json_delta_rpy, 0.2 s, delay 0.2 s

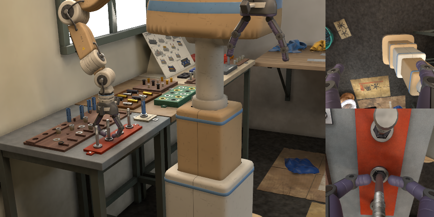R 130 -367 11, 0 0 -100, -11 99 0, 26, tips 0 -22 130, 0 21 131. L 294 285 415, 0 0 -100, 0 -100 0, 126, tips 0 75 146, 0 -74 147. Base. Camera 1383 713 641, -79 -53 -30, -54 84 -3

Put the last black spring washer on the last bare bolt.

{"right": {"position": {"x": 3.0, "y": -2.1, "z": 34.8}}, "left": {"position": {"x": -0.3, "y": -0.2, "z": 0.1}}}
